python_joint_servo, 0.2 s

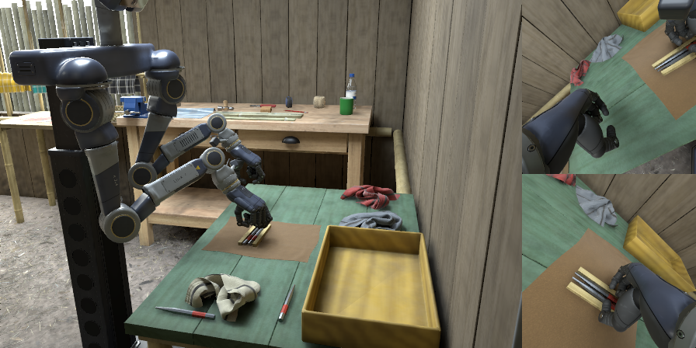R joints -13 12 -33 100 -21 -85 46, 428 2 25, 0 -1 -100, 100 -5 0, 12, tips 18 28 106, 18 66 107, 6 43 74, -10 40 66, -22 39 59. L joints 58 -19 -35 133 6 -84 -27, 347 241 77, 0 1 -100, -100 0 0, 11, tips 17 -29 107, 17 -65 108, 6 -44 74, -10 -40 66, -21 -39 59. Torso joints 570. Base. Camera 776 -1149 580, -26 92 -30, 97 26 -2
right.servo_j([-0.221, 0.207, -0.575, 1.742, -0.371, -1.477, 0.810])
right.gripper.move(0.012)
right.move_thumb(0.018, 0.028, 0.106)
right.move_index(0.018, 0.066, 0.107)
right.move_middle(0.006, 0.043, 0.074)
right.move_ring(-0.010, 0.040, 0.066)
right.move_little(-0.022, 0.039, 0.059)
left.servo_j([1.018, -0.324, -0.610, 2.323, 0.099, -1.471, -0.470])
left.gripper.move(0.011)
left.move_thumb(0.017, -0.029, 0.107)
left.move_index(0.017, -0.065, 0.108)
left.move_middle(0.006, -0.044, 0.074)
left.move_ring(-0.010, -0.040, 0.066)
left.move_little(-0.021, -0.039, 0.059)
torso.move(0.570)
base.move(0.000, 0.000, 0.000)

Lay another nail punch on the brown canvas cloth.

right.servo_j([-0.204, 0.226, -0.559, 1.786, -0.349, -1.521, 0.763])
right.move_thumb(0.018, 0.027, 0.107)
right.move_middle(0.006, 0.044, 0.074)
right.move_ring(-0.010, 0.041, 0.066)
right.move_little(-0.021, 0.039, 0.059)
left.move_thumb(0.017, -0.028, 0.106)
left.move_index(0.018, -0.066, 0.107)
